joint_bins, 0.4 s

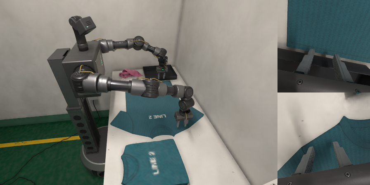R joints 87 14 -124 34 -66 26 27, 679 -323 53, 0 0 -100, -100 0 0, 44. L joints 92 14 -134 46 -58 31 -140, 675 304 65, -1 0 -100, -100 0 1, 44. Torso joints 755. Base. Camera 331 -957 875, 6 79 -61, 99 -10 -3

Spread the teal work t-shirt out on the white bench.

125 124 123 119 130 135 126 102 121 125 124 116 133 133 126 103 128 128 128 128
